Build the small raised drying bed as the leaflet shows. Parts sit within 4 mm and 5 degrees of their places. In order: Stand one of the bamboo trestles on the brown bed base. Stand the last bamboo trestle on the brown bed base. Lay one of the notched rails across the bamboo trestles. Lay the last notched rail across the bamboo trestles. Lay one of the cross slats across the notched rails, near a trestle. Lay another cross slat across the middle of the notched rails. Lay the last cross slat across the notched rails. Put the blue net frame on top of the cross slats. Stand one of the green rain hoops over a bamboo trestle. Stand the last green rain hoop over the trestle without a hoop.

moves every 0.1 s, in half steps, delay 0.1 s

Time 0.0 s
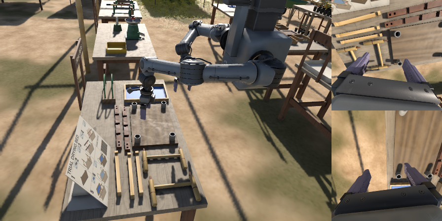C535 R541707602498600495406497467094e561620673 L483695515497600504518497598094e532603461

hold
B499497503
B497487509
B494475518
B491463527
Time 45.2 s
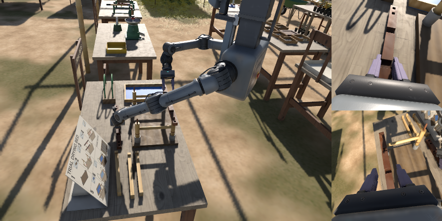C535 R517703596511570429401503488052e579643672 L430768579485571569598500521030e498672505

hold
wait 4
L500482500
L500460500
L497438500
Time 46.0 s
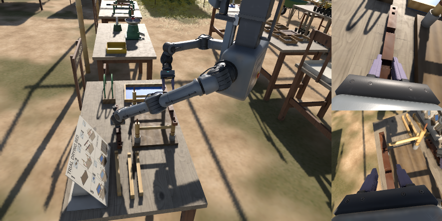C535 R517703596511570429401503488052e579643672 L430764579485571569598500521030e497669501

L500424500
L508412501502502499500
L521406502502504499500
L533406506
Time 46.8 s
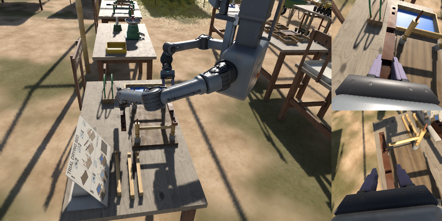C535 R517703596511570429401503488052e579643672 L441728581487570570598500518030e494649479

L550414508
L554420510500504500500
L561432513
L559470514499500498500
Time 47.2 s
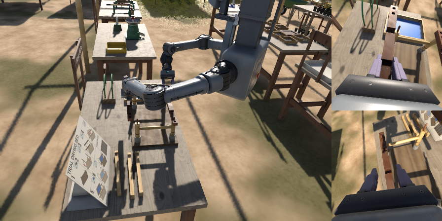C535 R517703596511570429401503488052e579643672 L455708583489570571599500515030e497640469

L549508514497500500500
L530532508497500500500
L510536503
L500522500
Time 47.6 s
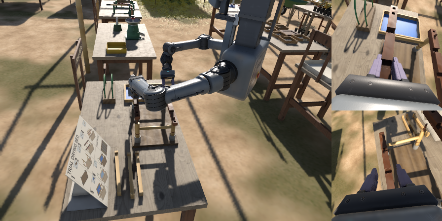C535 R517703596511570429401503488052e579643672 L462713585489571570599500516030e497642469

L500506500
hold
hold
L499508498
L499518498
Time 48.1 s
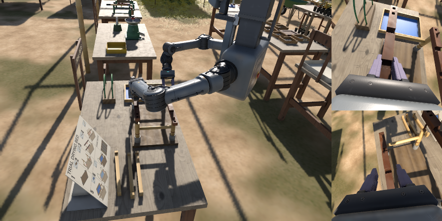C535 R517703596511570429401503488052e579643672 L462714585489571570599500516030e497642469

L500520500
L500516500
L500516500
L500516500
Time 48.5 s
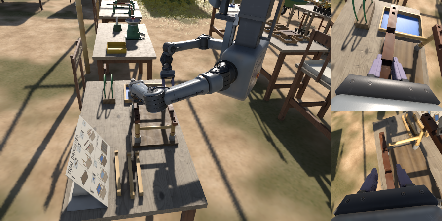C535 R517703596511570429401503488052e579643672 L462718585489571570599500516030e497644470

hold
L499502498
hold
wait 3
L500510500
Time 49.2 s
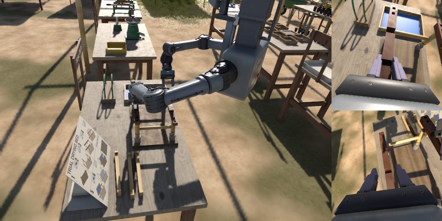C535 R517703596511570429401503488052e579643672 L462720584489571570599500516030e497645470

L500522500
L500528500
L500526500500500500522
L500514500
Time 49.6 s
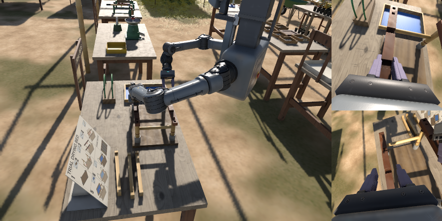C535 R517703596511570429401503488052e579643672 L462724584489571570599500516030e497647471

hold
L500502500
hold
hold
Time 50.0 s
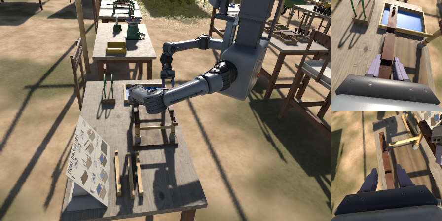C535 R517703596511570429401503488052e579643672 L462726584489571570599500516042e497647472

L500494500
L502474496
L501452492e501470484
L498434487e505466477
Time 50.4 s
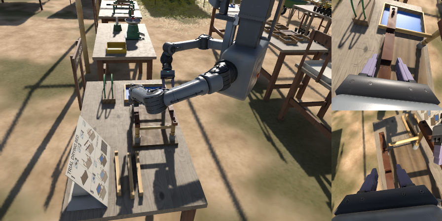C535 R517703596511570429401503488052e579643672 L462724584489571570599500516052e497646471

L500428486503500498500e509472474
L518452502507502495500
L535482522508502494500
L540506533507502493500
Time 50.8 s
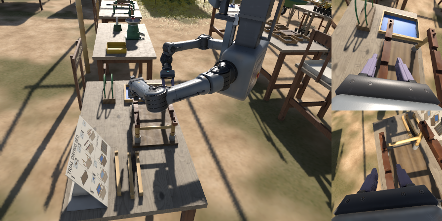C535 R517703596511570429401503488052e579643672 L463711582490569571599498515052e498641466

L535516532504500495500
L520512520
hold
hold
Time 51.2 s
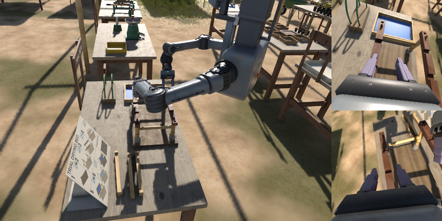C535 R517703596511570429401503488052e579643672 L470712589493567574599494515052e497643469

hold
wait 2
B500501503
B499504510
B497509519
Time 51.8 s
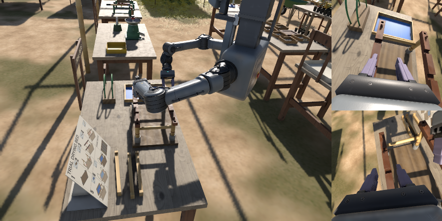C535 R517703596511570429401503487052e578643672 L470713588493567574599494515052e497643468

B494512529
B490514539
B487517548
B485520556
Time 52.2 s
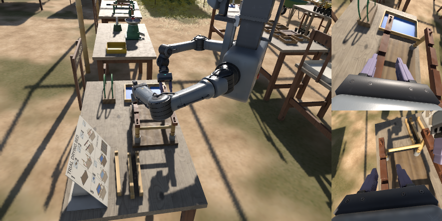C535 R513703579519570431403503477052e564643659 L467712567485567573597494525052e509643447

B484524563
L500500497 B483527568
B483530572
B485532575
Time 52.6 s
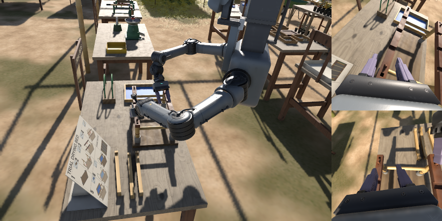C535 R511703550530570435408503461052e549643640 L468712530473567569591494542052e527643422

B487534578
B487535579
B488535577
B488533575
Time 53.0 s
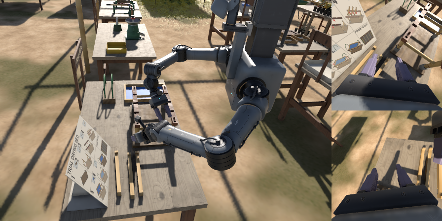C535 R513703509545570444420503440052e529643606 L476712479457567560578494562052e559643388

B489531572
B490530567
B491528560
B492524553
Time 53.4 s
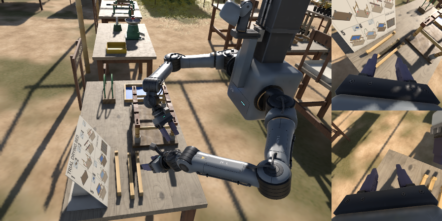C535 R523703472556570456435503424052e517643570 L494713435445567550563494578052e595643365

B493520546
B495516537
B496512527
B498508517
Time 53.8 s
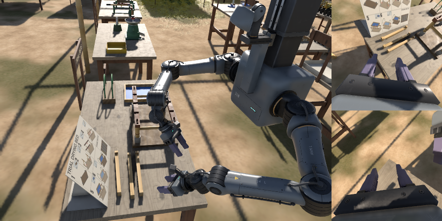C535 R535703449562570464447503415052e514643545 L511713408438567541551494586052e621643354

hold
hold
hold
hold
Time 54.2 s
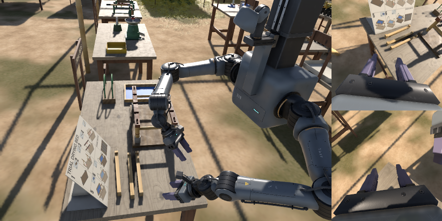C535 R537703445563570466450503414052e514643540 L515712403437567539548494587052e626643352

hold
hold
hold
R485516486498506501482
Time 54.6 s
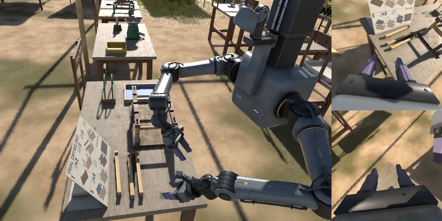C535 R537703445563570466449503414052e514643541 L515713403437567539548494587052e626643352

R466534477497514500500
R447550491497522500500
R429562511498530501500
R422566531500534503500
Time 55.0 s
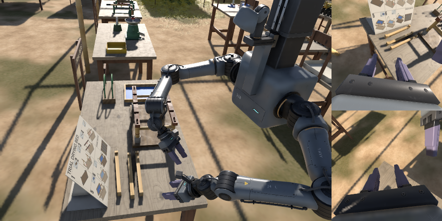C535 R530710442559569459441502419036e515647541 L515712403437567539548494587052e626643352

R421564541500534503500
R422562546502532503500
R423560548502532503500
R423560548501534502500
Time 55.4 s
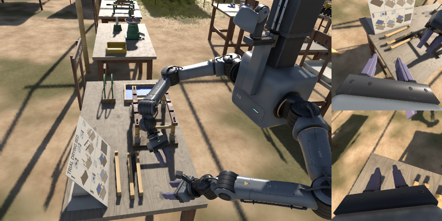C535 R513724451546570446423501436034e516654552 L515713404437567539548494587052e626643352

R424562549501534502500
R423560548502532503500
R422560549502532503500
R423558548501532502500
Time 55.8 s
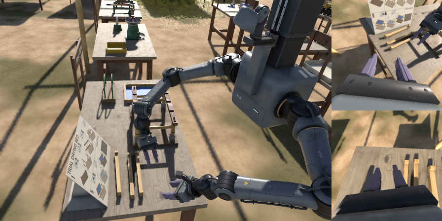C535 R496738461530572437409501458034e519660561 L515713404437567539548494587052e626643352

R429556548501530502500
R442546539501524502500
R458534527501518502500
R477518512501510502500
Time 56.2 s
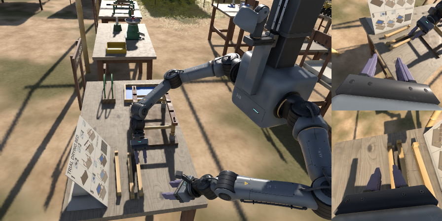C535 R479750472514573433402500480034e522666563 L515713404437567539548494587052e626643352

hold
hold
hold
R503516493
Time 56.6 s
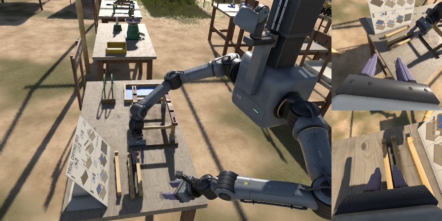C535 R477752473512573433402500482034e522666563 L515713403437567539548494587052e626643352

R505534487
R507544483
R506544484
R502538489
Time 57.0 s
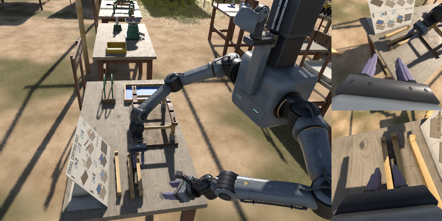C535 R478759470512573433402500482034e523670556 L515713403437567539548494587052e626643352

R499532496
R500530500
R500526500
R500516500
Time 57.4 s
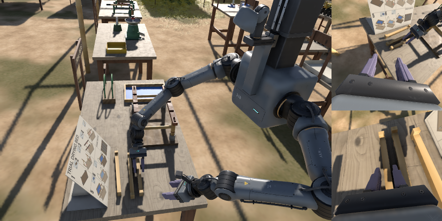C535 R479767469512573433402500482034e524673551 L515713403437567539548494587052e626643352

hold
hold
R498500501500500500466
R500500500
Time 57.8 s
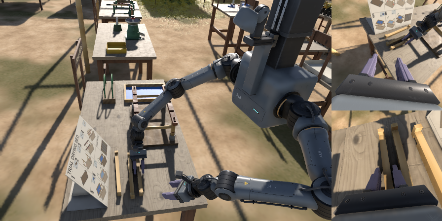C535 R479768469512573433402500482034e524673551 L515713403437567539548494587052e626643352

hold
hold
hold
hold
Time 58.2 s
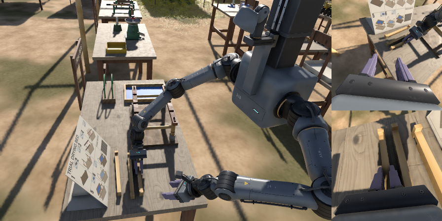C535 R479768469512573433402500482019e524673551 L515713403437567539548494587052e626643352

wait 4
R500502503
hold
hold
R500482503
R500460503
R499436498
R499420498
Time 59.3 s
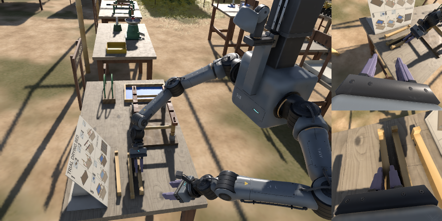C535 R479764470512573433402500483019e523671554 L515713403437567539548494587052e626643352

R500408500
R500400500
R500396500
R501396502e496466535
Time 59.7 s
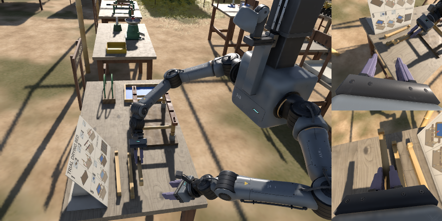C535 R478744470511573433402499483019e521663565 L515713403437567539548494587052e626643352

R500400514502504499500e500468542
R499408530502510499500e504464554
R499428557503518500500
R499448582503524500500
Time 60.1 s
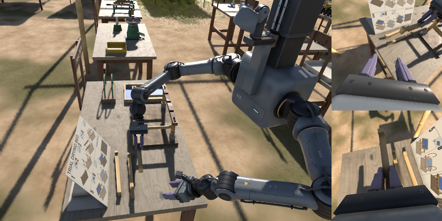C535 R478722473509574433401500486019e520655575 L515712403437567539548494587052e626643352

R502460595503528500500
R500464596503530500500
R500466596503530500500
R498466597504530502500
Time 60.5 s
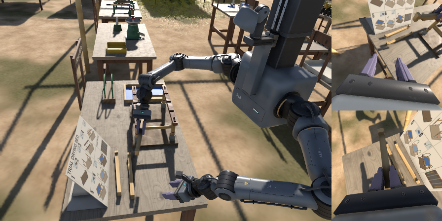C535 R478712493494575435400499508019e529650596 L515713404437567539548494587052e626643352

R499466599504530502500
R499466599503530500500
R499468599504530499500
R501468598506530501500
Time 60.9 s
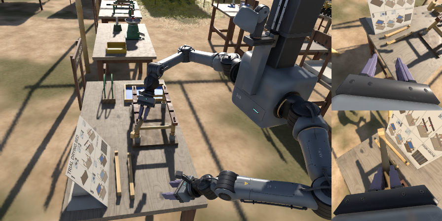C535 R478704515478577440405497531019e542642612 L515713403437567539548494587052e626643352

R501470600504530502500
R502476602504530502500
R501484605504532502500
R503492604503532505500
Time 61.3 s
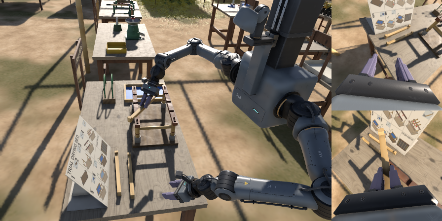C535 R479698537464579449415495552019e557634624 L515713403437567539548494587052e626643352

R504500605503532505500
R505508607503534505500e568468523
R506518604502534506500
R506524604503534508500
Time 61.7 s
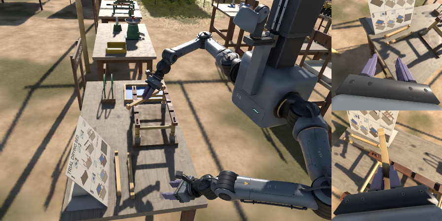C535 R480698561450578463431491572019e573625630 L515713403437567539548494587052e626643352

R508526605503534508500
R507526603503534508500
R507528603503534508500
R508528605505534507500e535490504
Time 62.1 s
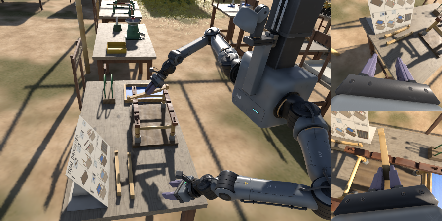C535 R481703584438576479453486587019e584619632 L515713403437567539548494587052e626643352

R509526602505534507500
R509526595502532506500
R508532576501524504500
R506536553502516503500
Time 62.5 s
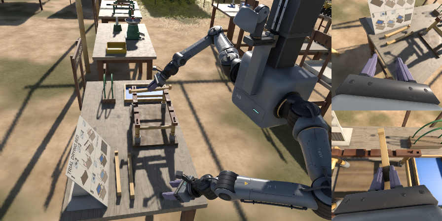C535 R483709606431573497477482596019e589617633 L515713403437567539548494587052e626643352

R501532526502508503500
R500526507
R500520500
R499512498
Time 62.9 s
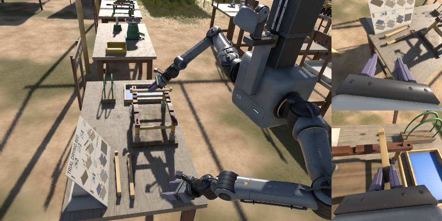C535 R484717614430571503484481597019e587618633 L515713403437567539548494587052e626643352

R502506499
hold
hold
hold
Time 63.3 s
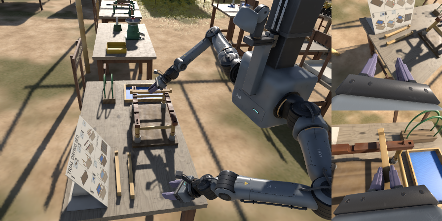C535 R484718613430571503484481597019e586619632 L515713403437567539548494587052e626643352

R497502500
R496506498
R497512500
R498514501
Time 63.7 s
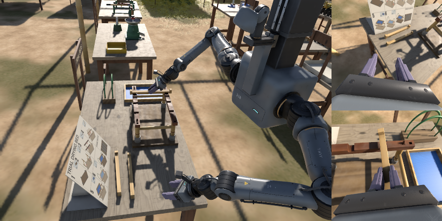C535 R483719613430571503484481597019e586619632 L515713403437567539548494587052e626643352

R500514500
R502514499
R500510497
R501504494499500498500
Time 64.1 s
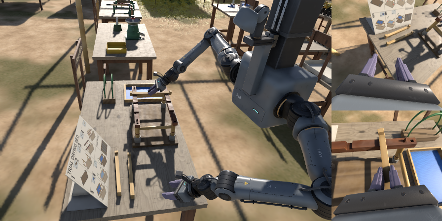C535 R483722613430571503484481597019e584620632 L515713403437567539548494587052e626643352

R500504497489500498500
R500506500478500496500
R501510504475500496500
R500512503479500498500
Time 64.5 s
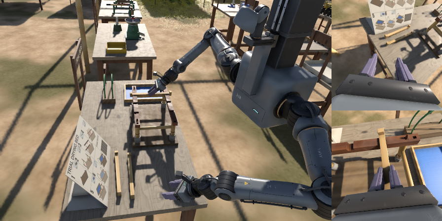C535 R483724613431573495484492598019e584620632 L515713403437567539548494587052e626643352

R498508501489500498500
hold
R500500500
R500500500500500500500
R500500500500500500523
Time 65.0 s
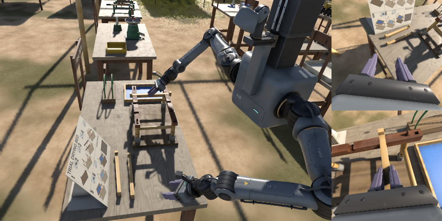C535 R483725613432573490484499599019e583621632 L515713403437567539548494587052e626643352

hold
hold
hold
hold
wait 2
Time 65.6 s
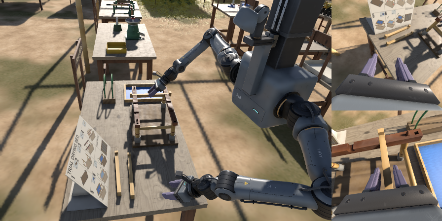C535 R483725613432573490484499599042e583621632 L515713403437567539548494587052e626643352

hold
R503496500
R506476501e518494502
R507454500e534484503
R506438491497498500500e538478502
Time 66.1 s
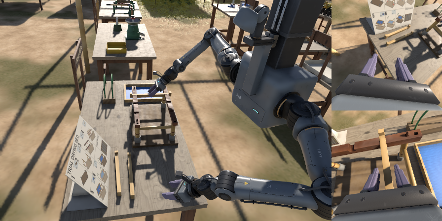C535 R484722613432573490484499599042e587619633 L515713403437567539548494587052e626643352

R501436474494494499492
R491454443490488500500
R481476415487482499500
R474490398484480499500
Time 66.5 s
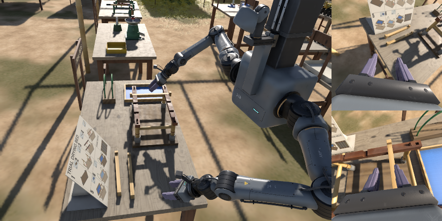C535 R484711607433572483479504598042e591617633 L515713404437567539548494587052e626643352

R472494392483478497500
R474496391483478497500
R472494392482478498500
R474496391482478498500
